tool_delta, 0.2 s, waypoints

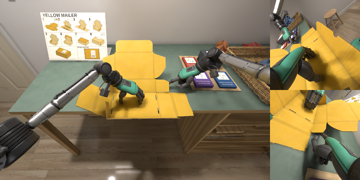R 272 492 475, 10 99 -4, -97 10 24, 0, tips 50 87 77, 27 143 97, 6 27 97, -8 25 93, -23 30 91. L -20 481 365, 0 100 1, -100 0 -1, 75, tips 15 -1 125, 21 -92 125, 4 -89 125, -12 -93 122, -28 -93 108. Base. Head 0 41. Camera 1318, 0 73 68, 100 0 0

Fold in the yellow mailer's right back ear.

R550514479491500503500t488496510i501501498m500499492r500498491l498495492 L502501510500501501483t500493501i500504501m500500501r500500500l500500500 B501500500
